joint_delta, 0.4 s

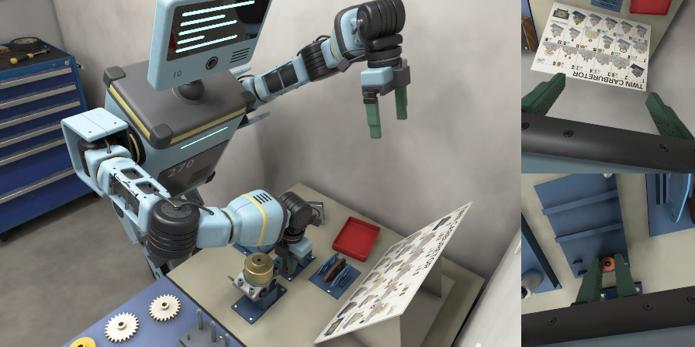R joints 118 11 -104 89 -90 76 -12, 489 0 22, 0 0 -100, 100 0 0, 18. L joints 153 9 -84 44 -85 106 -144, 622 125 473, 32 0 -95, 0 100 0, 110. Torso joints 384. Base. Camera 894 -598 833, -54 62 -57, 74 67 3

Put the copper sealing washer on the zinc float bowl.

R514507510511511512501482 L500500500501500500501500 B500500500
